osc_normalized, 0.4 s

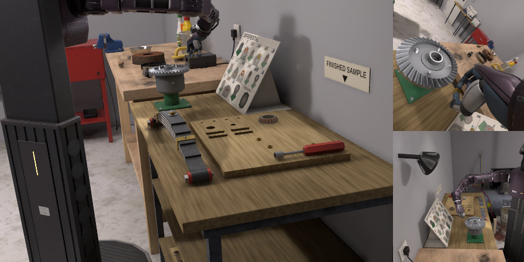R 505 -289 193, 0 0 -100, 44 90 0, 4, tips 15 26 90, 16 48 91, 6 38 53, -9 36 47, -19 35 43. Base. Camera -1252 -1202 514, 84 45 -31, 45 -89 -7

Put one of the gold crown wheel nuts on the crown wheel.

[0.058, 0.403, -0.084, 0.002, 0.003, 0.402, 1.00, 0.000, 0.000, 0.000, 0.000, 0.000, 0.000, 0.000, 0.000, 0.000, 0.000, 0.000, 0.000, 0.000, 0.000, 0.000, 0.001, 0.001, 0.001]
